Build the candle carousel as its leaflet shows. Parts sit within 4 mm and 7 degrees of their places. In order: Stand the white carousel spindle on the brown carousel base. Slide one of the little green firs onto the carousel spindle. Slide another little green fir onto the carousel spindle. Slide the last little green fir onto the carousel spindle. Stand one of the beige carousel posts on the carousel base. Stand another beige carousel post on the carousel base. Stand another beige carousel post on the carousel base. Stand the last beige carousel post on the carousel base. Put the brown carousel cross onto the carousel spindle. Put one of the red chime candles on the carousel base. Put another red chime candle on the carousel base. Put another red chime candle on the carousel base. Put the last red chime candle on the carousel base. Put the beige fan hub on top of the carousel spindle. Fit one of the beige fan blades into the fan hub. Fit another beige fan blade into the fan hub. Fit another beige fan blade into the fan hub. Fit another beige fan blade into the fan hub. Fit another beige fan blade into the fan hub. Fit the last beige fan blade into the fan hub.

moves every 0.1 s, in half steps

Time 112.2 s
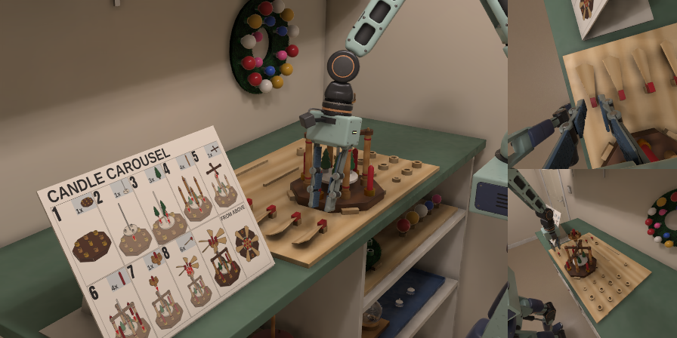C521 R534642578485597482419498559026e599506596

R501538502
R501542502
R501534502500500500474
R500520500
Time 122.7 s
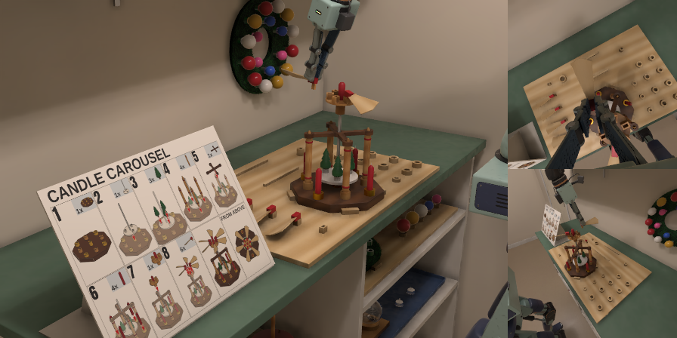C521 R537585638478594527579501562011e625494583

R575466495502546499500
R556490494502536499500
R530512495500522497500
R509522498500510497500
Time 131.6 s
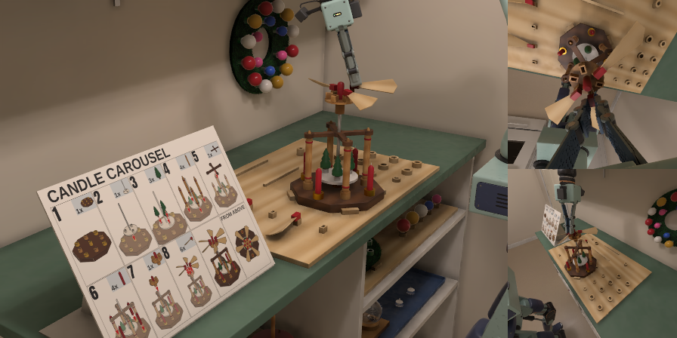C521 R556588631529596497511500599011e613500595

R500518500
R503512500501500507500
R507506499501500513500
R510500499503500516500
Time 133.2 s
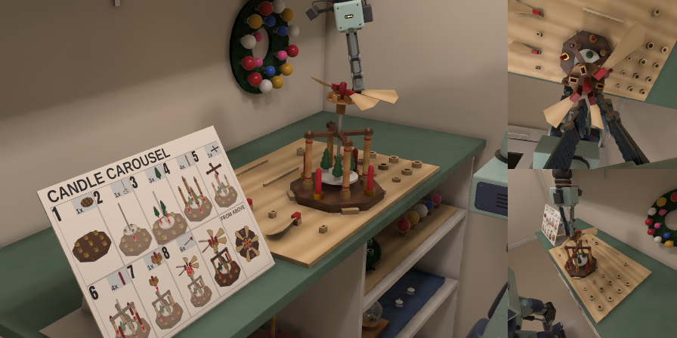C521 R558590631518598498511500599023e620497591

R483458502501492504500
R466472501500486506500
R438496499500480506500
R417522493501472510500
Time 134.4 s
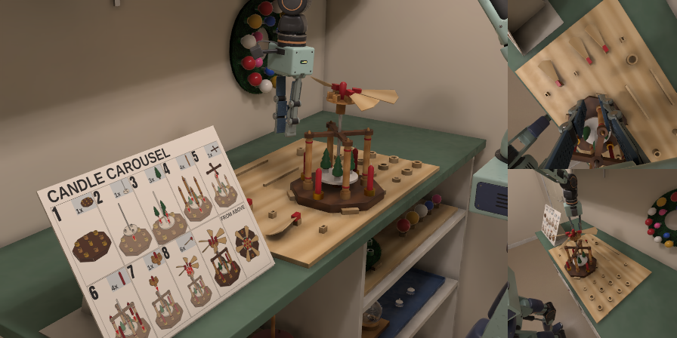C521 R515616618492600494441500581028e598509603

R430592466491462514500
R433588466491468511500
R437582465492474509500
R447570472494480508500
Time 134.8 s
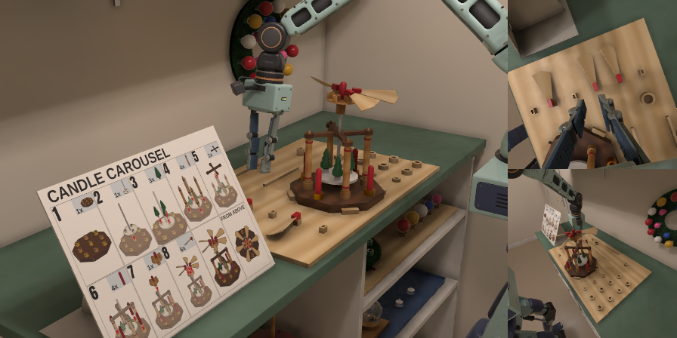C521 R500635610487598485423500564028e584523611

R464548481497486505500
R481524490498494504500
R493508495
hold
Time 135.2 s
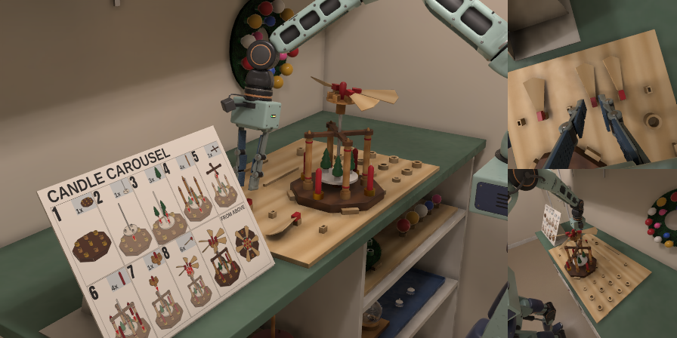C521 R494642607486597482419499559028e580529613

hold
hold
Re506508522
Re511518540
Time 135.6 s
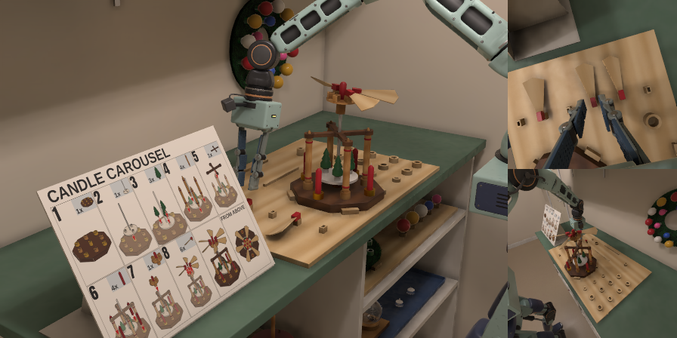C521 R494642607486597482419499559028e580530614

Re514522546
Re514526546
Re511528546
R499500498e511530543
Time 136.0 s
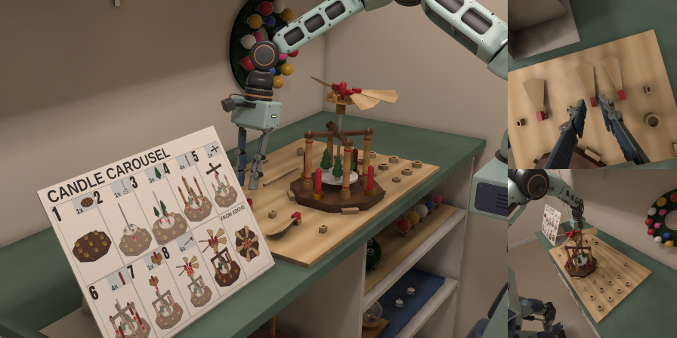C521 R495642608486597483419499559028e583535624

Re513536545
R500500500500498500500e511540543
Re508528530
hold
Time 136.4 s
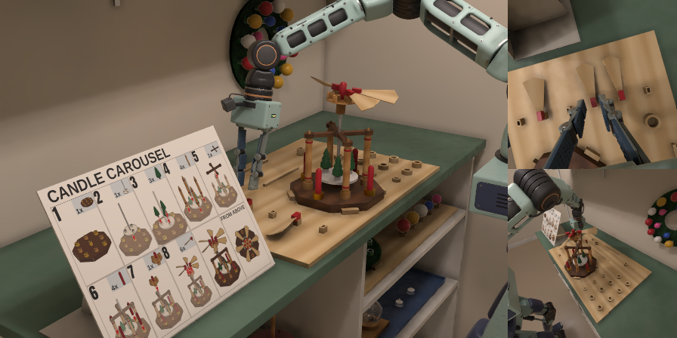C521 R494642608486597483419499559028e585542633

hold
hold
R500522500
R501542502500502500500
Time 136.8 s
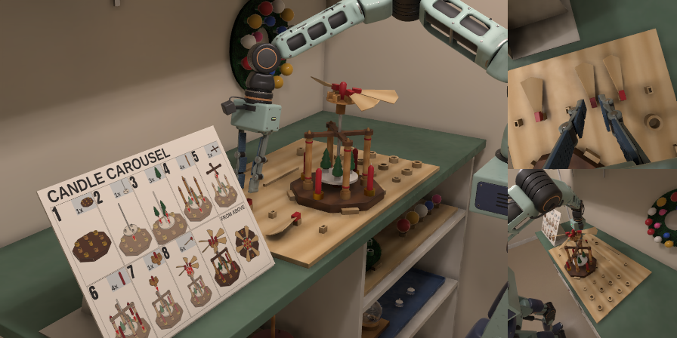C521 R495645608486597483419499559028e585543633

R501546502
R501534502500500500472
R500520500
hold
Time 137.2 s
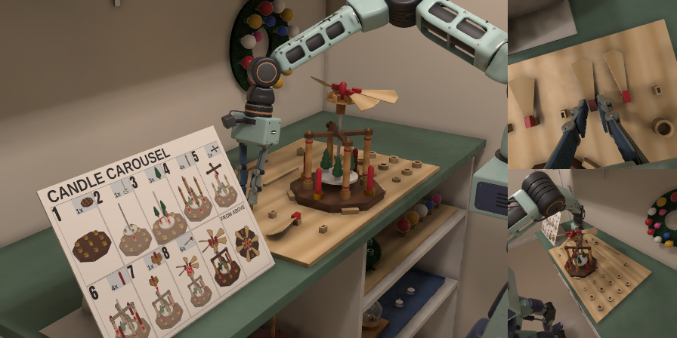C521 R495651608486597482419499559015e583547634

hold
hold
hold
R500496500
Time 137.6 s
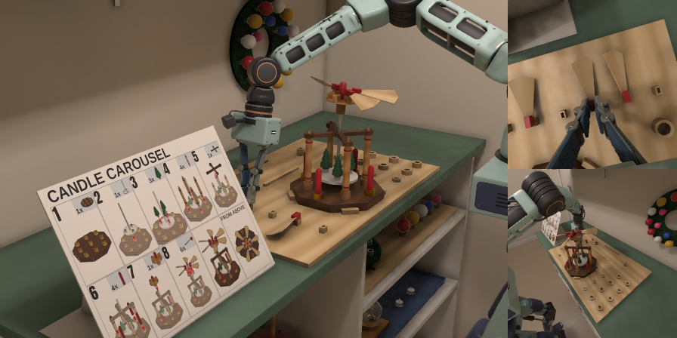C521 R495651608486597483419499559011e583547634

R500478500
R500454500500502500500
R507434502500506500500
R518420505498514501500
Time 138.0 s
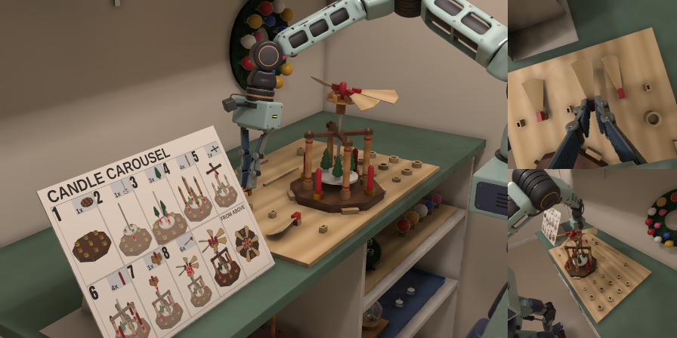C521 R496640608485597483422498562011e586541633

R540410518497524503500e565434504
R560402532496534501500e588422503
R570400537494542502500e600416492
R573400537494546502500
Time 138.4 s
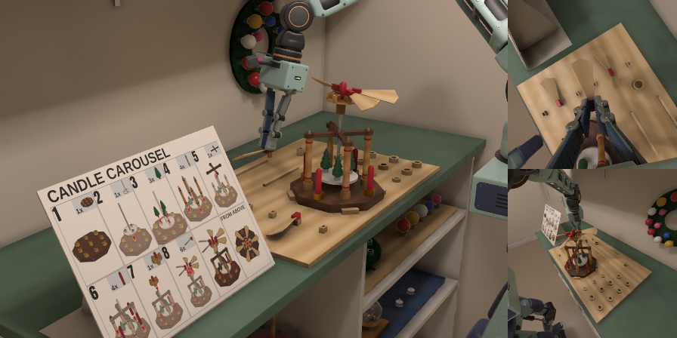C521 R509618615477596486442498582011e604523632

R575404540494548502500
R575406540495548504500
R577404542497550503500
R577406542497550503500
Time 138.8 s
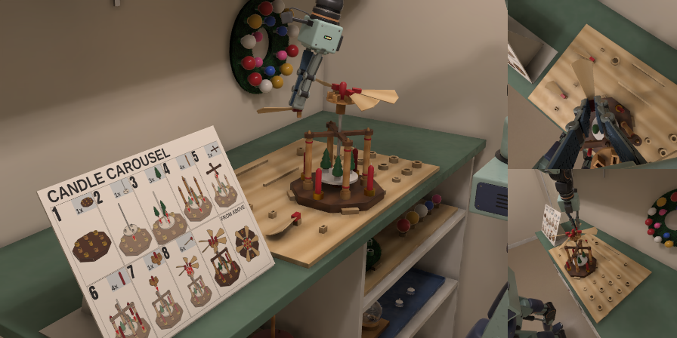C521 R526597624469595494476499597011e628505619

R571416539498544504500
R570426537498540504500e552448375
R562446528498532501500e515460359
R548470519498524501500e476476354
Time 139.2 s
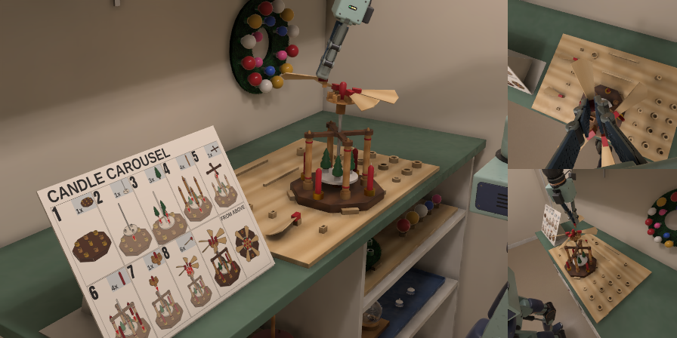C521 R540583631465594502503499600011e639494592

R534492515498518501500e460490378
R518516508500510500500
R504522502500504500500
R501512504
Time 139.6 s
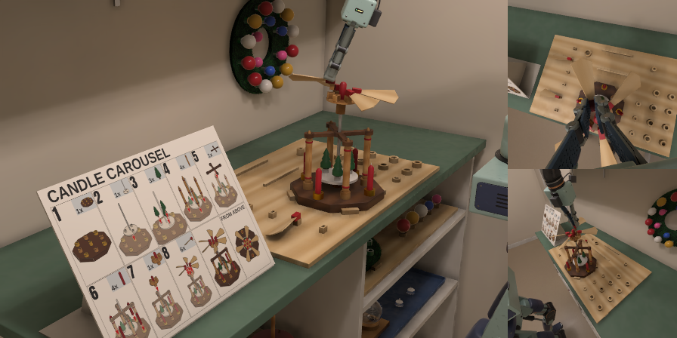C521 R544585632465594504510500599011e634493579

hold
hold
hold
R498504501501502502500
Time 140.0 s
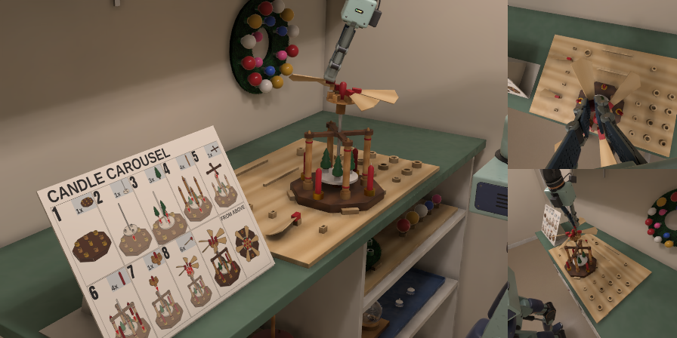C521 R544585632465594504511500599011e635493579

R498508501
R500512500500502503500
R500514500
R498518501500500500500
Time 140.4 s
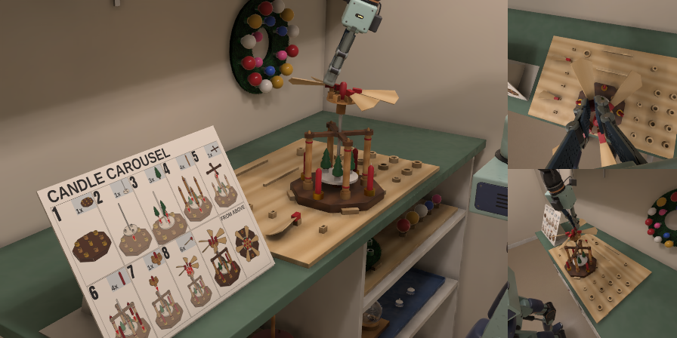C521 R543588632464593505512500599011e635493580

R497518500
R495510497499500493500
R492504497499500487500e514512580
R491502502500500484500e501514574
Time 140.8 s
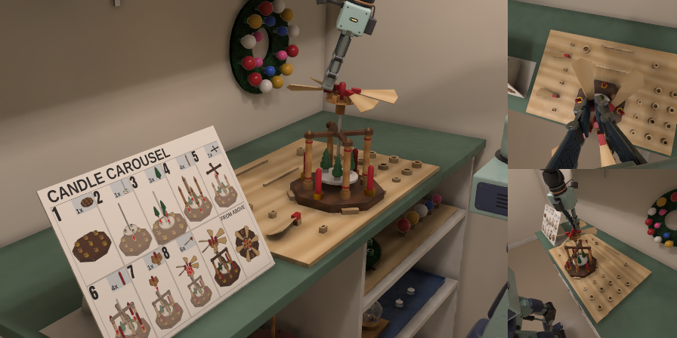C521 R542590632470595504512499599011e639494593

R493502504501500486500
R494502500501500492500
R497502500500500497500
hold
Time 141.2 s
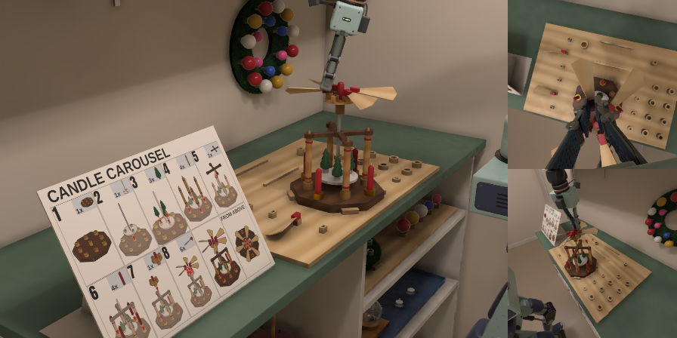C521 R541591633476597504512498599011e637496600

hold
hold
R500500500500500500510
R500500500500500500503
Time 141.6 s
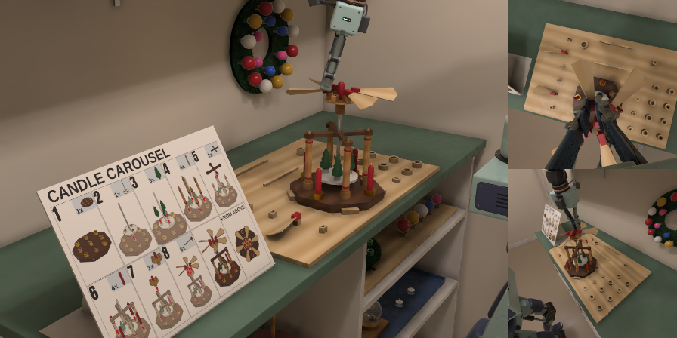C521 R541591633475597504512498599017e637496600

R500496500500500500515
R500478500
R499462498500498500500
R492460491500494500500
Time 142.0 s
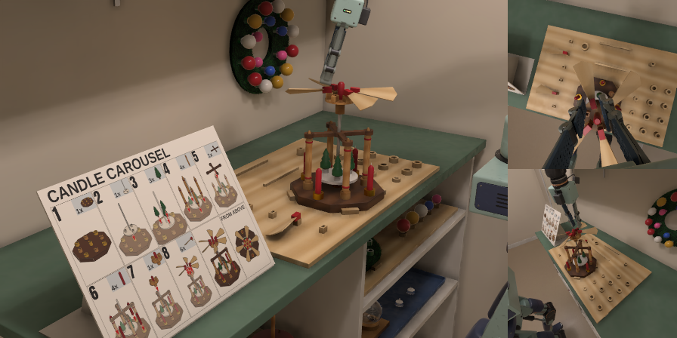C521 R541585632475597504511498599028e637495598

R480468480500488500500
R458492465500480500500
R438516451499474498500
R423540448499466498500
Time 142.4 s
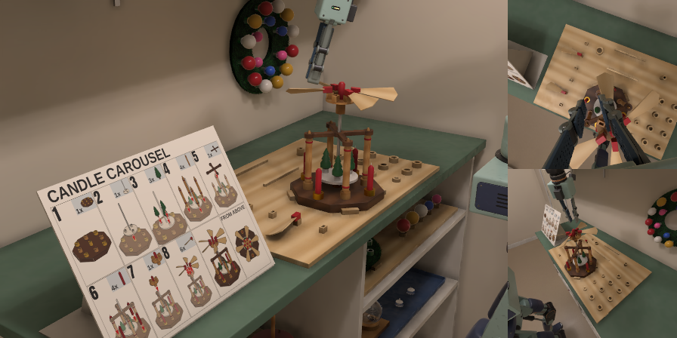C521 R531585624476597500494499600028e633498604

R414554450500460500500
R410568461501456502500
R412578476501456502500
R414584487498456501500e409582572
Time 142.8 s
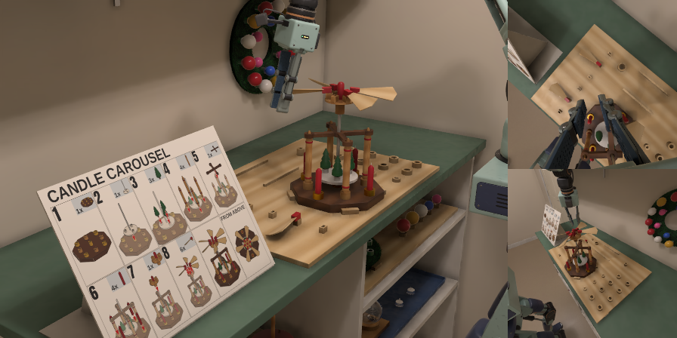C521 R511601616478597492462499592028e614510621

R417584496498456501500e409590561
R413582501500456503500e406594542
R410578504500458503500e408596525
R417584506501462502500e413598513
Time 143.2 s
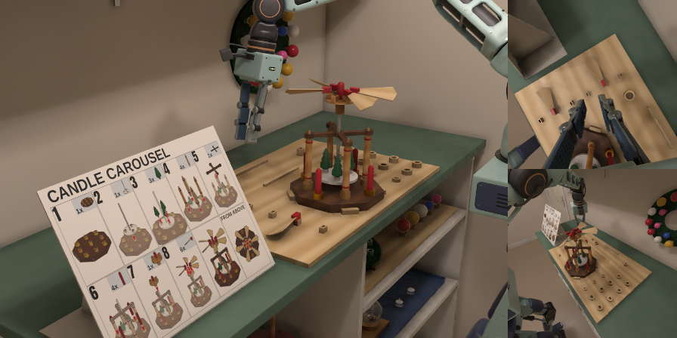C521 R492619616483597485434500575028e593531631

R427590508503466503500e422598505
R448592508503472503500
R468586506500478503500
R483562505500486503500
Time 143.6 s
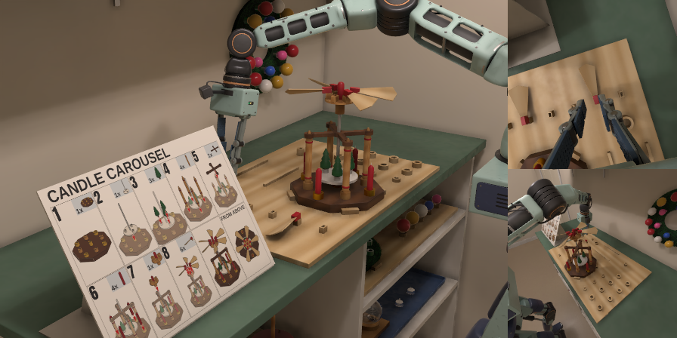C521 R482639617487597482420500560028e578551631

R491536505
R497514503501498502500
R498504501
hold
hold
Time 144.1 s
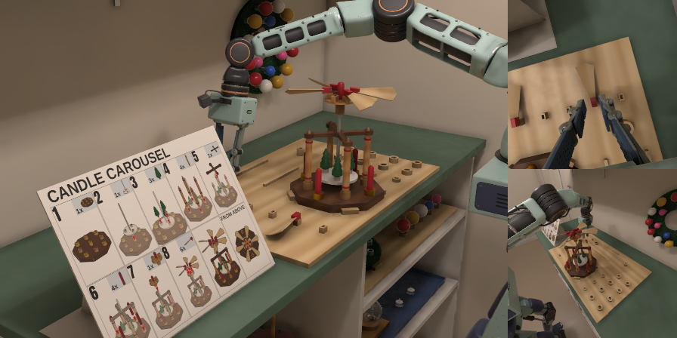C521 R481642617486597482419499559028e577554631

R500518503
R500538503
R500544500
R500536500500500500472
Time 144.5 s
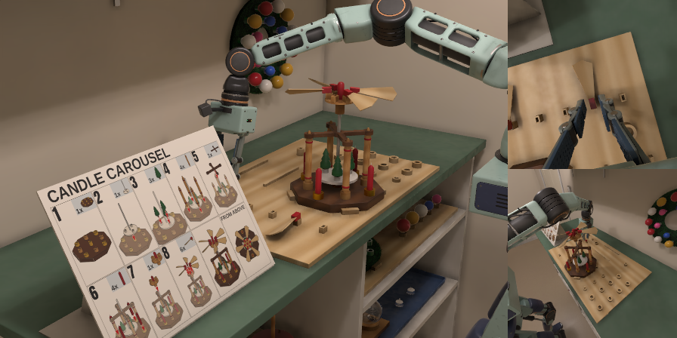C521 R481649618486597482419499559028e576557631

R500520500
hold
hold
hold
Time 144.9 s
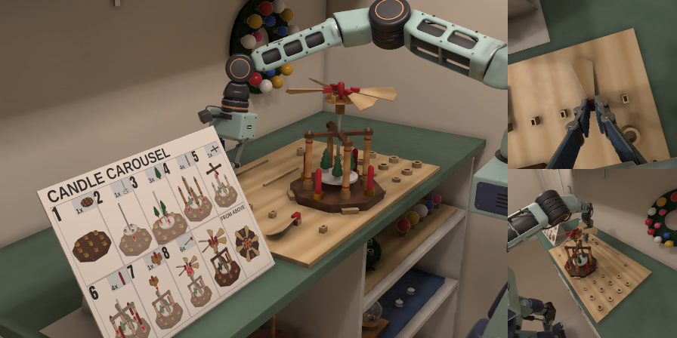C521 R481651618486597482419499559011e575558631

hold
R500496500
R500478500
R499458498500502500500
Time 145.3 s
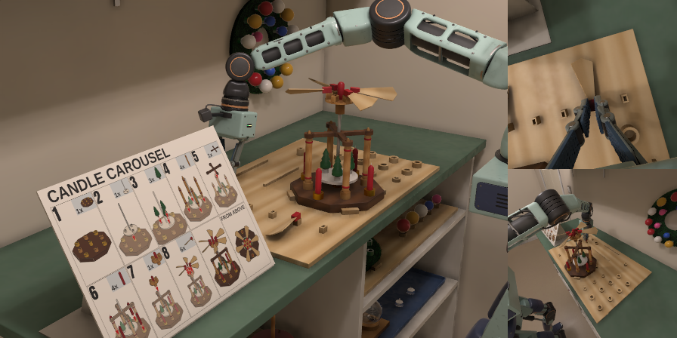C521 R481649618486597482419499559011e576557631

R499436496500514500500
R502420493500530500500e522444494
R512402495498550501500e537422494
R524390497498566501500e552400484
